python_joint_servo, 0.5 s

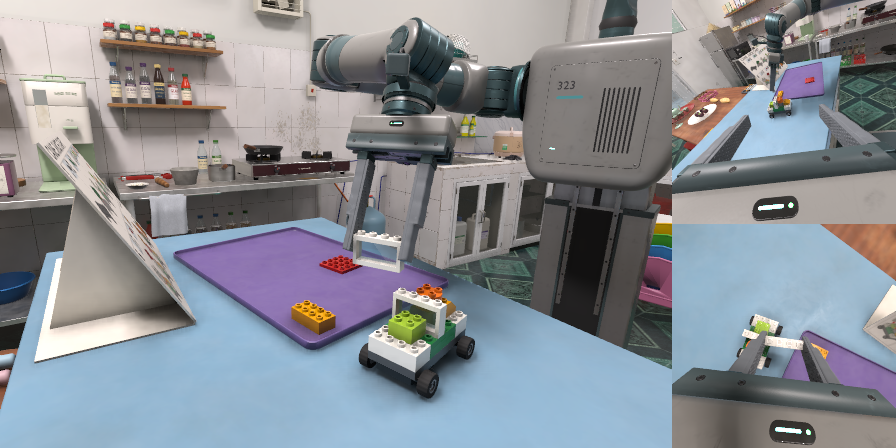R joints 97 27 -97 96 -106 71 59, 728 -80 983, 40 10 -91, 24 -97 0, 63. L joints 30 55 -1 106 -62 79 -53, 563 304 1108, 25 -90 -35, -97 -20 -17, 128. Torso joints 688. Base. Camera 1102 204 1135, -70 -67 -26, -69 72 1
right.servo_j([1.687, 0.475, -1.699, 1.674, -1.842, 1.243, 1.022])
right.gripper.move(0.063)
left.servo_j([0.529, 0.964, -0.021, 1.850, -1.078, 1.377, -0.933])
left.gripper.move(0.128)
torso.move(0.688)
base.move(0.000, 0.000, 0.000)

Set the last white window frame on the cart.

right.servo_j([1.655, 0.270, -1.709, 1.439, -1.886, 1.283, 1.194])
right.gripper.move(0.052)
left.servo_j([0.532, 0.964, -0.022, 1.854, -1.078, 1.376, -0.929])
torso.move(0.687)
